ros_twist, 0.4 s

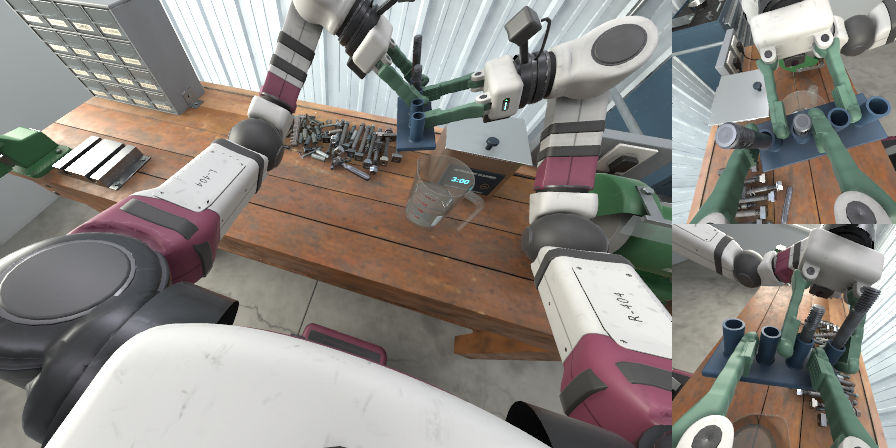R 502 -11 282, -9 91 -41, 100 10 -1, 59. L 536 7 288, 4 -81 -58, -100 -8 4, 55. Camera 116 20 505, 48 15 -86, 30 -95 0

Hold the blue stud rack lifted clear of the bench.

right_twist: {linear: {x: 0.001, y: -0.001, z: -0.001}, angular: {x: 0.01, y: -0.01, z: 0.01}}
right_gripper: {position: 0.048}
left_twist: {linear: {x: 0.002, y: -0.015, z: 0.000}, angular: {x: -0.01, y: 0.00, z: 0.01}}
left_gripper: {position: 0.044}
